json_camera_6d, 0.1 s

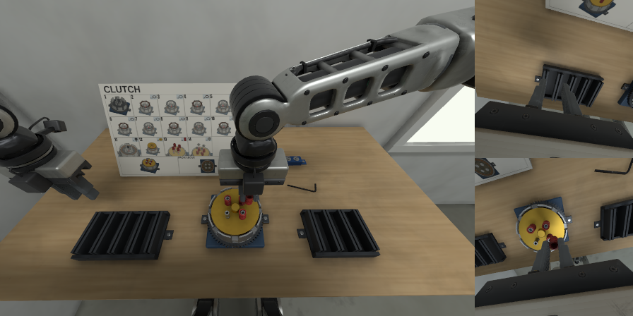R 26 81 347, 1 68 73, 100 -1 0, 17. L -360 84 370, 0 68 73, 100 0 0, 30. Base. Head 0 47. Camera 1310, 0 -68 -73
{"right": {"position": [0.026, 0.081, 0.347], "rotation": [-0.008, -0.734, 0.679, 1.000, -0.013, -0.002], "gripper": 0.017}, "left": {"position": [-0.360, 0.084, 0.370], "rotation": [0.003, -0.729, 0.685, 1.000, 0.005, 0.001], "gripper": 0.030}, "base": [0.000, 0.000, 0.000], "head": [0.002, 0.821]}

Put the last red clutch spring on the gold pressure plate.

{"right": {"position": [-0.011, 0.092, 0.344], "rotation": [-0.007, -0.734, 0.679, 1.000, -0.008, 0.002], "gripper": 0.000}, "left": {"position": [-0.359, 0.084, 0.370], "rotation": [0.003, -0.729, 0.684, 1.000, 0.004, 0.000], "gripper": 0.030}, "base": [0.000, 0.000, 0.000], "head": [0.002, 0.820]}
